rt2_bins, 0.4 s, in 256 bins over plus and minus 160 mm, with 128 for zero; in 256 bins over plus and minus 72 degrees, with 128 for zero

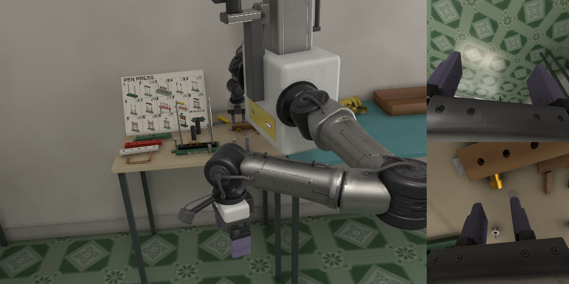R -49 -610 836, -5 -10 -99, -94 35 1, 35. L 341 420 1049, 0 0 -100, 0 -100 0, 94. Base. Camera 545 1091 1628, -23 -86 -45, -95 30 -8

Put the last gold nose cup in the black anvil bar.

0 127 126 126 131 126 130 160 128 128 128 128 128 128 0 128 128 128
